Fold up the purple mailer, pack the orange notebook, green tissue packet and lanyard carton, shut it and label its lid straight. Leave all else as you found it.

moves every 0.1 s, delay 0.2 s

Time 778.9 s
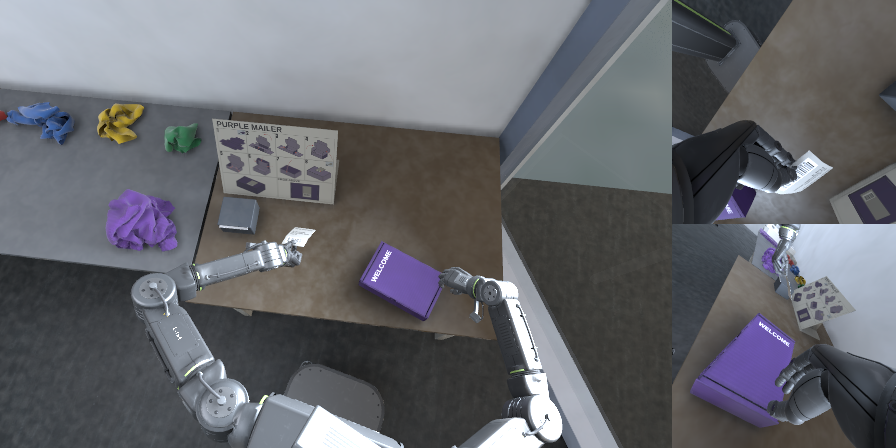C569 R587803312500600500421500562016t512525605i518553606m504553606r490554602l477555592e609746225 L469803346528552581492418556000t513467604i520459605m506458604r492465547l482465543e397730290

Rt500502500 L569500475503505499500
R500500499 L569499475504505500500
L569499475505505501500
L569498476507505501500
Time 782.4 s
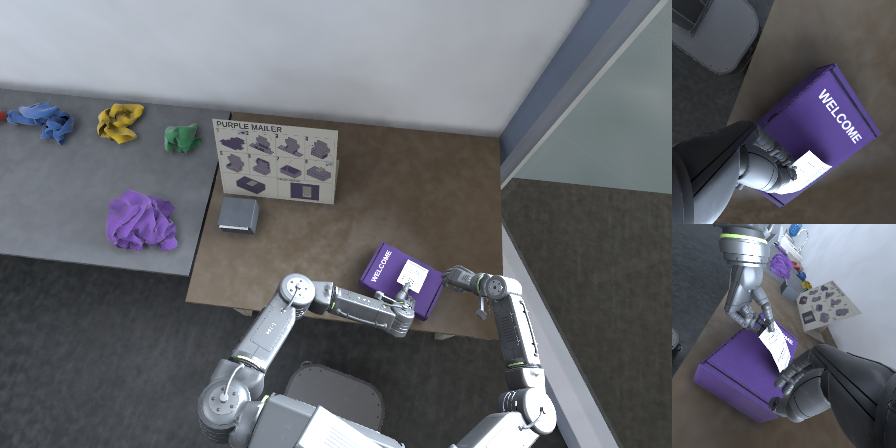C569 R589805313500600500418500557012t513527605i518552606m504551606r490552602l477553592e606747229 L557811314546533583514405530000t513467604i520459605m506458604r492465547l482465543e473751295

L496514495495500503500
L497513496495500503500
L498510497
hold
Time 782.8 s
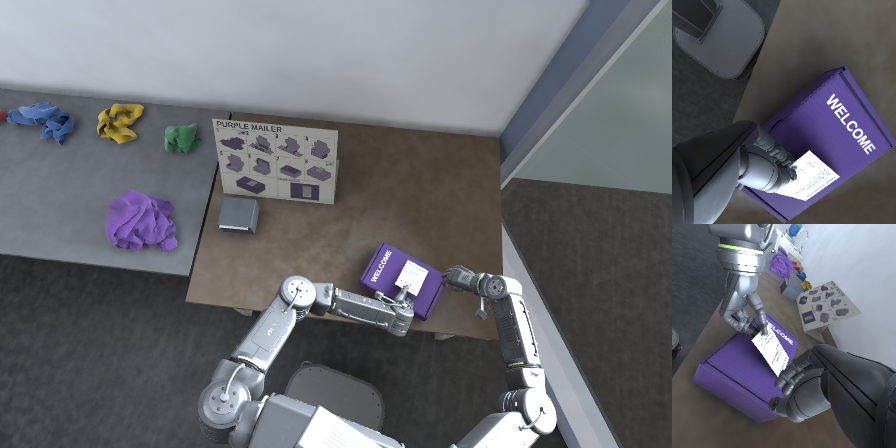C569 R589805313500600500418500557012t513527605i518552606m504551606r490552602l477553592e606747229 L556816313545539580517408535000t513467604i520459605m506458604r492465547l482465543e474752294

hold
hold
hold
R489503506
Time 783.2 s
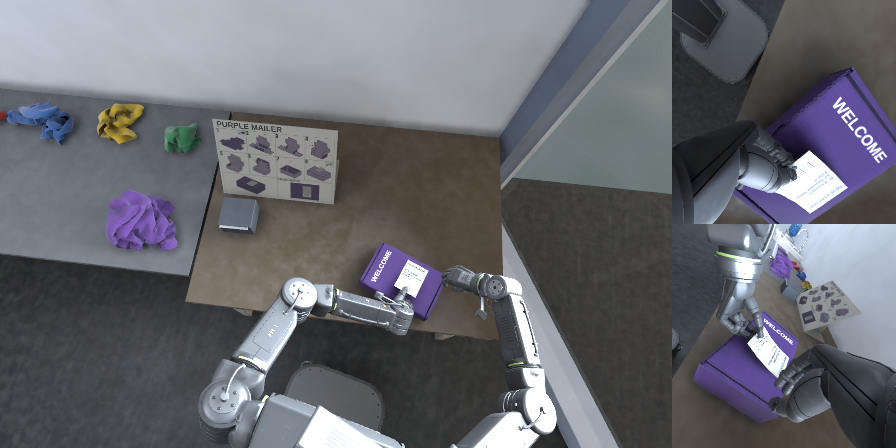C569 R589805313500600500418500557012t513527605i518552606m504551606r490552602l477553592e606747229 L556819312544542579518409538000t513467604i520459605m506458604r492465547l482465543e474753293

R479508513 Lt503486494m499504498r500499500l500499500
R470513519
R465515522 L498499500
R464516522
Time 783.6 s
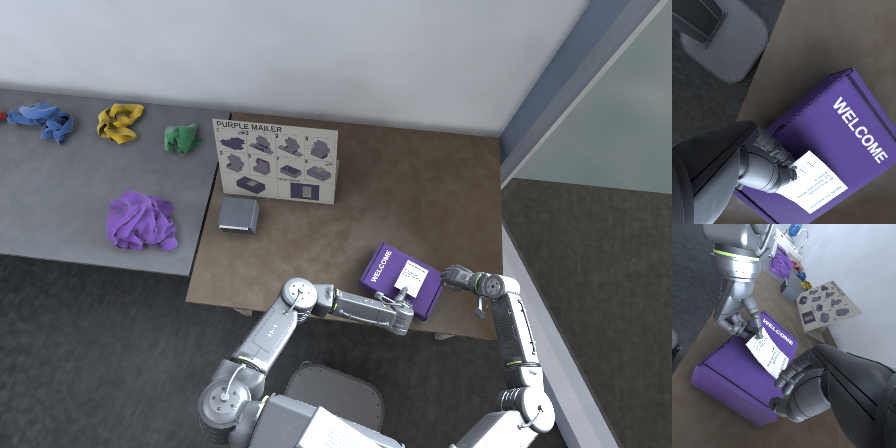C569 R587806314500600500418500558012t513527605i518552606m504551606r490552602l477553592e605748230 L556819312544542579518409538000t513467604i520459605m506458604r492464547l482465543e474753293

R465515521
R466516521
R469517519501501499500
R477522514
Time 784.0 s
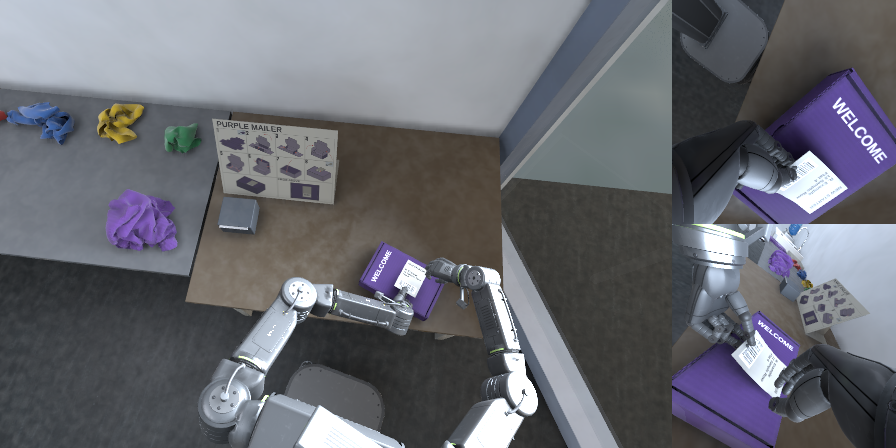C569 R577811321500600500418500557012t513527605i518552606m504551606r490552602l477553592e598751238 L555819312544542579518409538000t513467604i520459605m505458604r492464547l481465543e474753293

R486525508
R493525502
R496520500500500500500
R498514499
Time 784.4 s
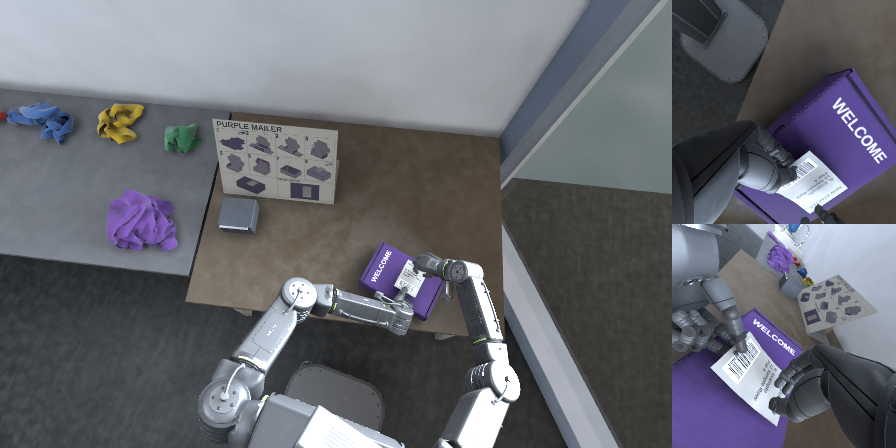C569 R570817326500600500419500558012t513527605i518552606m504551606r490552602l477553592e591754243 L555819312544542579518409538000t513467604i520459605m505458604r492464547l481465543e474753293

R499509499
hold
Ri500500499
hold
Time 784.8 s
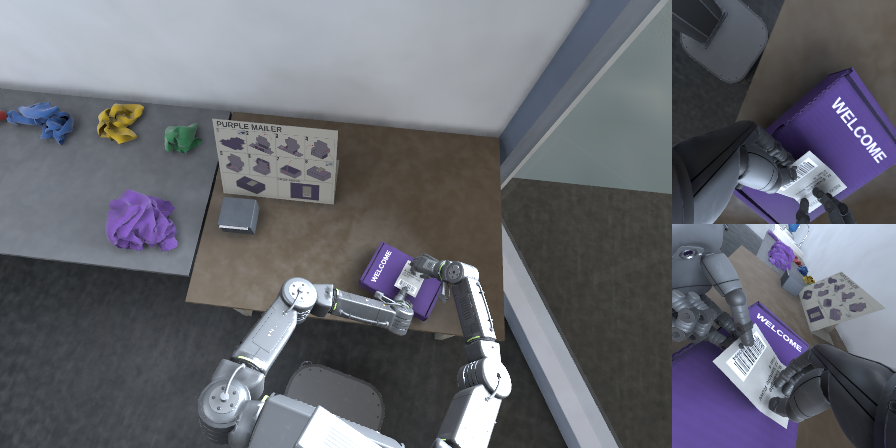C569 R569822327500600500419500558012t513527605i518551606m504551606r490552602l477553592e588756245 L555819312544542579518409538000t513466604i520459605m505457605r492464547l481465543e474753293

Rm500501500
hold
hold
Lt501493498i499504498m500502499
Rm499501500 Lt501500500i500500501m500501500
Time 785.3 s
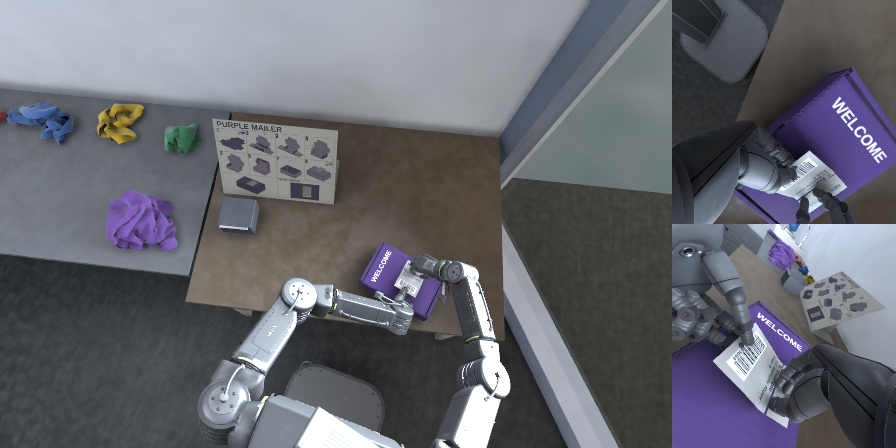C569 R569822327500600500419500558012t513527605i518551605m504551605r490552602l477553592e587756245 L556819312544542579518409538000t513466604i520458605m505457605r492464547l481465543e475753293

Lt500501500i500499500m500499500
Lt500501500i500498501m500498500
Rt499499500 Lt500502500i500497501m500498500
Rm500500501 Lt500502500i500495501m500497500
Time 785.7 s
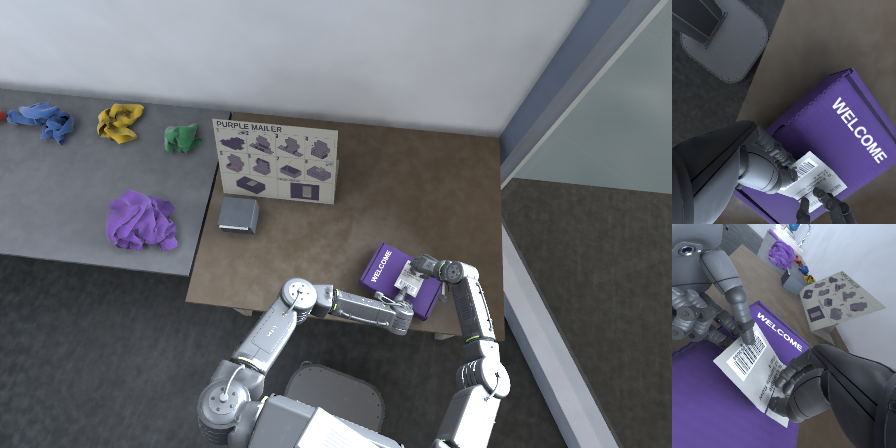C569 R569822327500600500419500558012t513527605i518551605m503552605r490552602l477553592e587756245 L555819312544542579518409538000t513469604i520458605m505456605r492464547l481465543e475753293

Lt500506500i501487500m500493500r500502502l501502502
Lt500504500i501488498r500502503l500501502
Rm501501501 Lt500502500i500488497r500502506l500502505
Rt498500500 Li500496499m500497501l500500503
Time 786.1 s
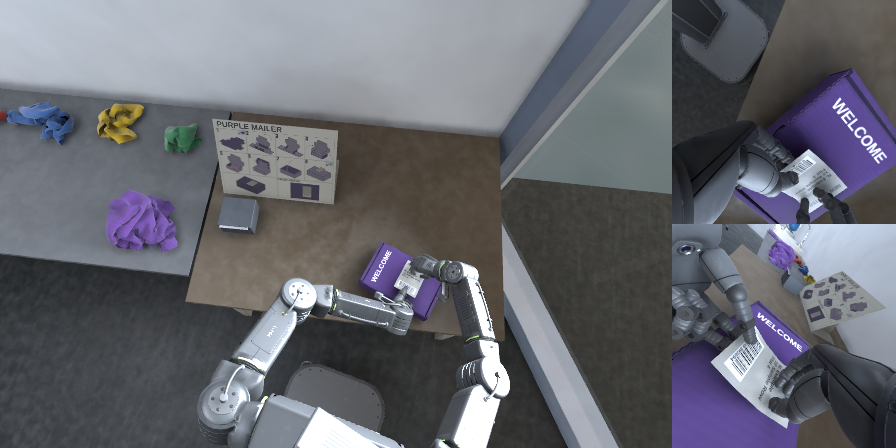C569 R569822327500600500419500558012t513527604i518551605m503551605r490552602l477553592e587756245 L555818312544542579518409538009t513472604i520451607m505451605r492465548l482466544e474753293

Li500502501l500500502
L500499500m500497501r500500502l500500501
L500498501m500497500r500500502l501501503
Rm500502501 L500497501i500502500m500497500
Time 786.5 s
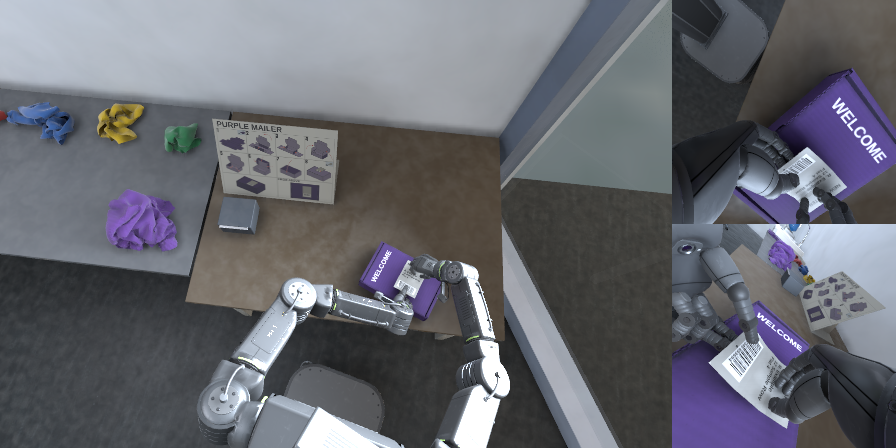C569 R569822327500600500419500558012t513527604i518551605m504551605r490552602l477553592e587756245 L555818312544542579518409538013t513473604i520445605m505449605r492466553l481466547e474753293

L500497501l500500501
hold
L499498500
L499498499l501500501e501496502
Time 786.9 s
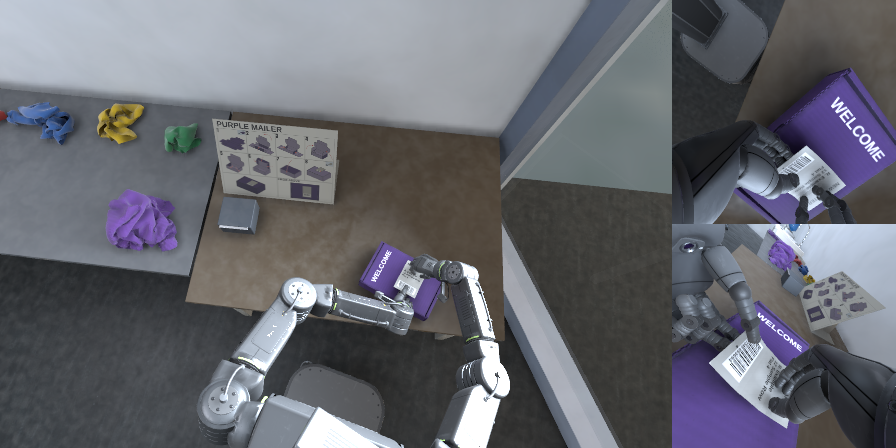C569 R569822327500600500419500558012t513527604i518551605m504551605r490552602l477553592e587756245 L556818312544542579518409538013t513473604i520448605m505447605r492466555l482467550e475753293

L497499496
Rt498501500 L496499493
Rm500503502 L494499490m500501500
Rt497501500 L492499488i499502499
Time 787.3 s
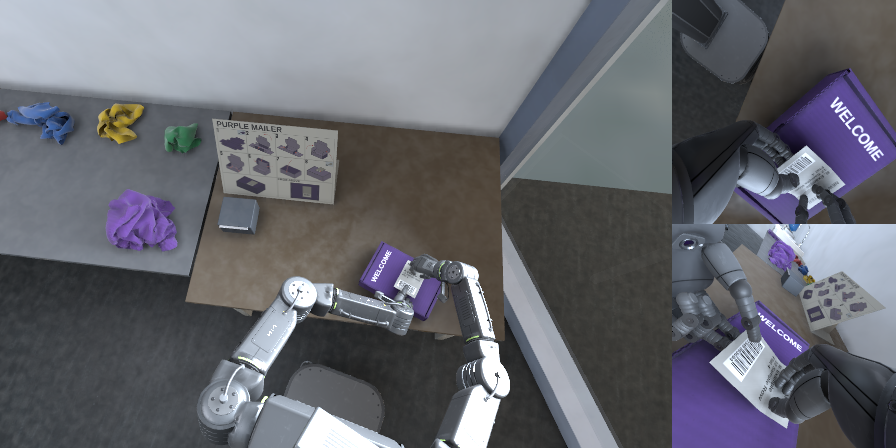C569 R569822327500600500419500558012t513527604i518551605m504551605r490552602l477553592e587756245 L555817312544542579518409538014t513473604i520447606m505446605r492466555l482467550e475752294

Rm499503502 L491498487m500502500
Rt497500500 L491498488i499500500m500501500
L490496484i500499500
L488493479
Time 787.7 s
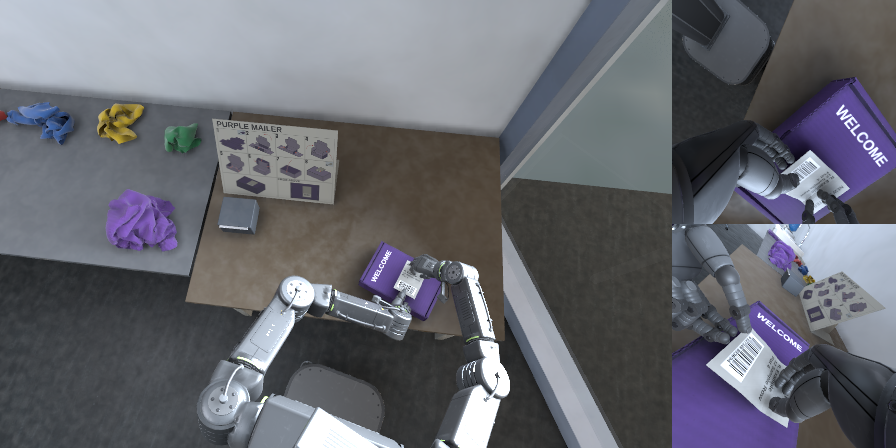C569 R569822327500600500419500558011t512527604i518551605m503551605r490552602l477553592e587756245 L553817309544542579518409538012t513473604i519449605m505448605r492466555l483467550e473752294

L485488475
L484482472e493490509
L484472471e499474515
Rt499500500 L484462472e506457520
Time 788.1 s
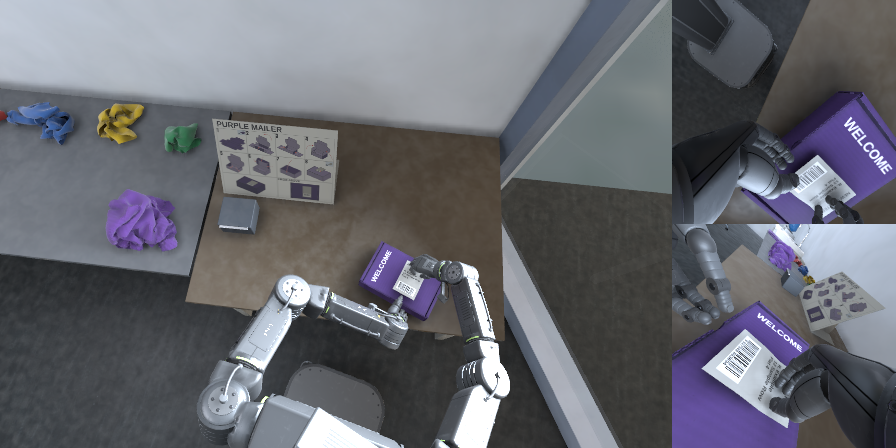C569 R569822327500600500419500558011t512527604i518551605m503551605r490552602l477553592e587756245 L550815302544542579518409538013t513473604i519448605m505448605r492466555l483467550e471753295

L486462478e508455518
L490473486e507466512
hold
Rt499499500 L497495498
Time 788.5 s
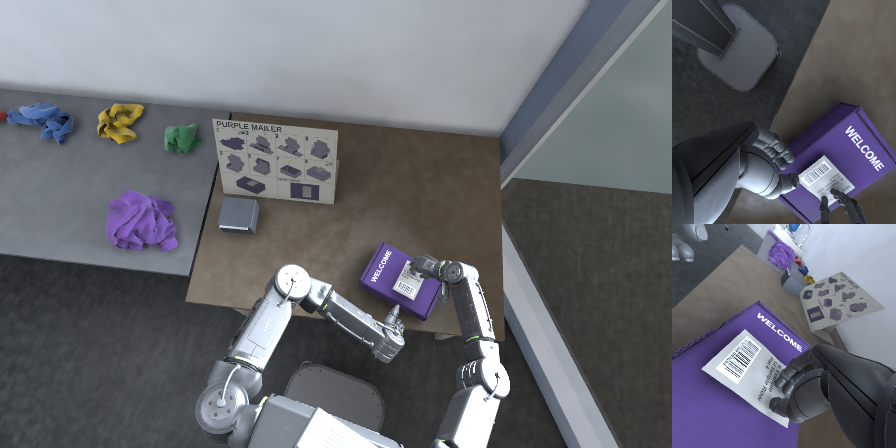C569 R569822327500600500419500558011t512527604i518551605m503551605r490552602l477553592e587756245 L545804294545542579518409538013t513473604i519448605m505448605r492466555l483467550e471743300

Rm500504501
hold
hold
Rm501504502
hold
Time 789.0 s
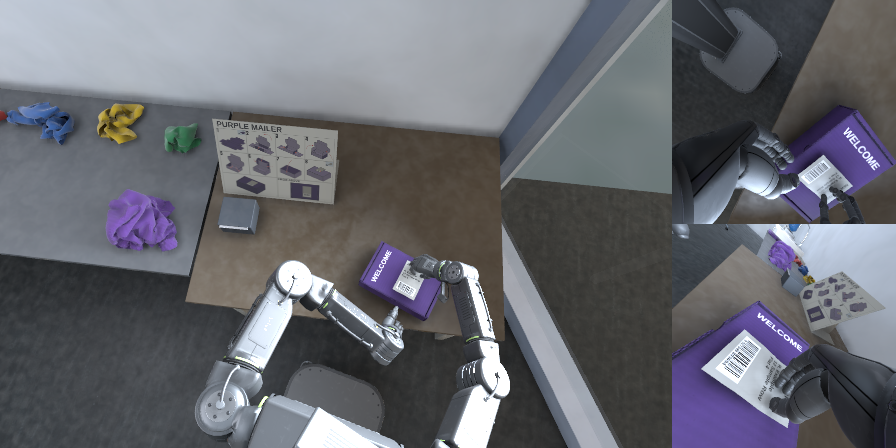C569 R569822327500600500419500558011t512527604i518551605m503552605r490552602l477553592e587756245 L544802293544542579518409538013t513473604i519448605m505448605r492466555l483467550e472738301

hold
Rt499499501
Rm500504502 L500500500
hold
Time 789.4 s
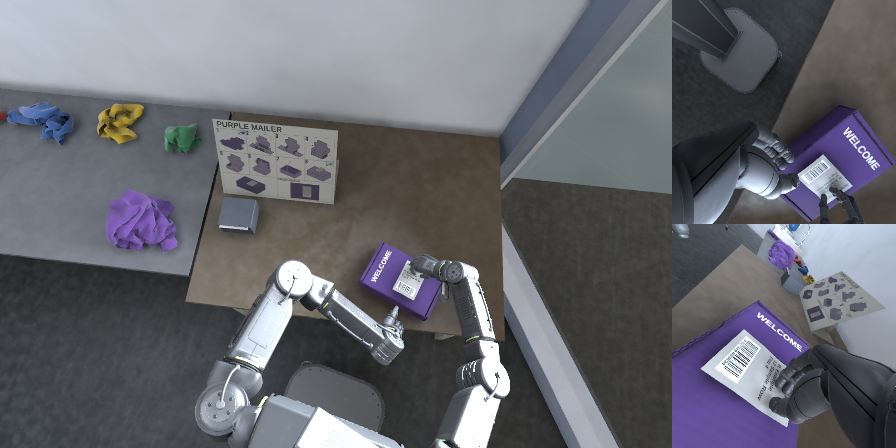C569 R569822327500600500419500558011t513527604i518551605m504552605r490552602l477553592e587756245 L544802293544542579518409538013t513473604i519448605m505448605r492466555l483467550e472738301

Rt499498500m499503502
hold
hold
R499496499
R497490500
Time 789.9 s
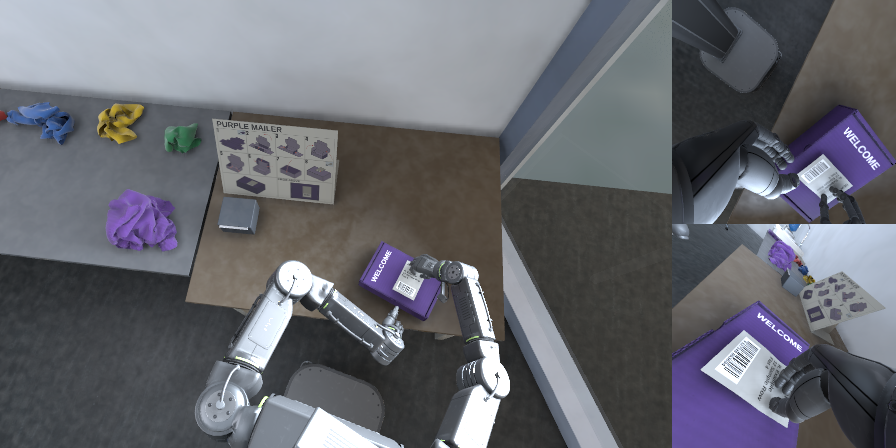C569 R569822327500600500419500558012t512527604i518551605m503551605r490552602l477553592e587756245 L544802293544542579518409538013t513473604i519448605m505448605r492466555l483467550e472739301

R488490506
R479493512t501500500m500501500
R477501513t501501500m500498499
R483508510m500497498
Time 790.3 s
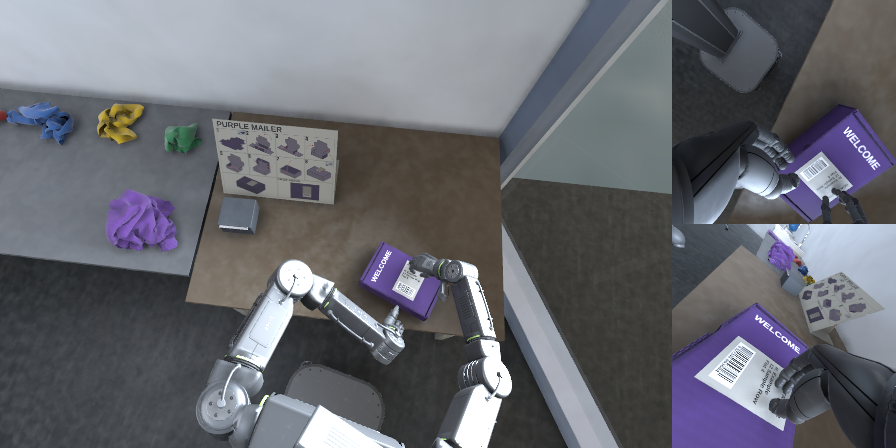C569 R568821327500600500419500558014t512526604i518551605m503554607r490552602l477553592e588755245 L545802293544542579518409538013t513473604i519448605m505448605r492466555l483467550e472739301

R490509505
L499499500
R498498499
R498494497e505496499
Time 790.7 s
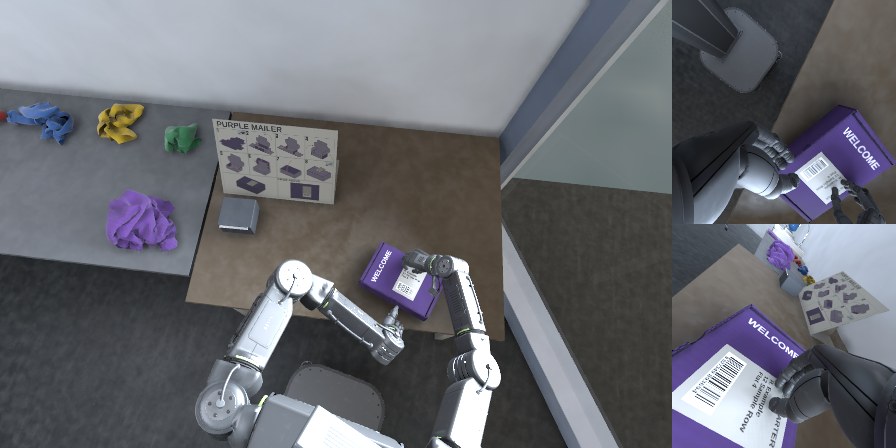C569 R563822331500600500419500558012t513526605i518551605m503552605r490552602l477553592e583756249 L544802293544542579518409538013t513473604i519448605m505448605r492466555l483467550e472738301

R493492489
R488493480
R485498474
R486504474
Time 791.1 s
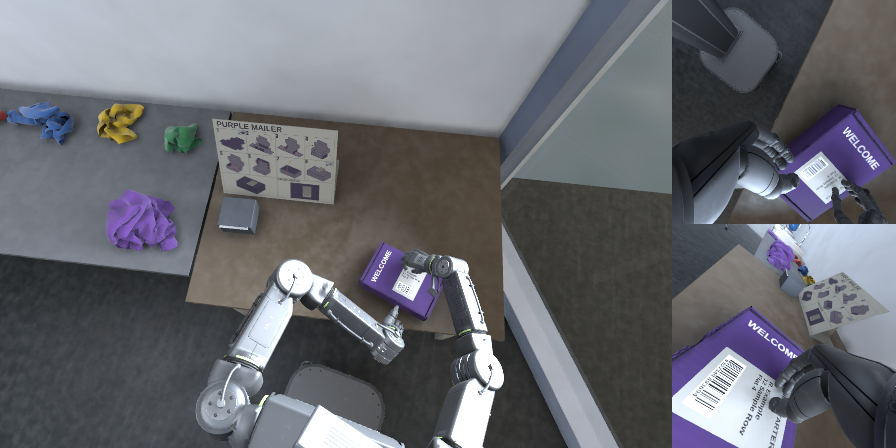C569 R562821330500600500419500558012t513527604i518551605m503552605r490552602l477553592e584755249 L544802294544542579518409538013t513473604i519448605m505448605r492466555l483467550e472738301

R490507483
R494508490
R496504496
R499499498
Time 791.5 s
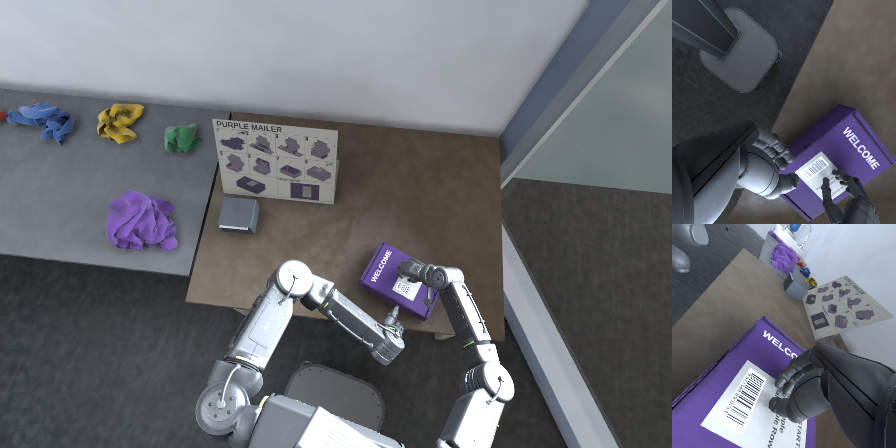C569 R558822323500600500419500558012t513527604i518551605m503552605r490552602l477553592e590757242 L544802293544542579518409538013t513473604i519448605m505448605r492466555l483467550e472738301

R505495495 L499500499
R512492491
R518494488
R520499487
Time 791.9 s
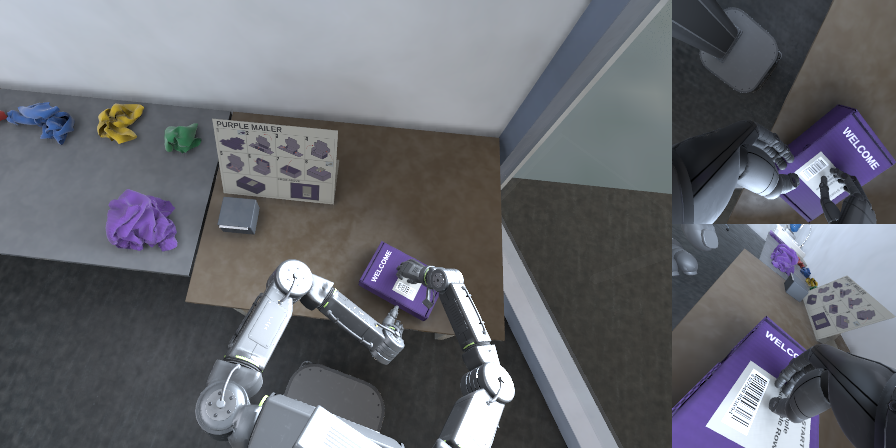C569 R558822323500600500419500558012t513527604i518551605m503552605r490552602l477553592e590757241 L544802294544542579518409538013t513473604i519448605m505448605r492466555l483467550e472738301

R515504490
R508507494
hold
R500502498
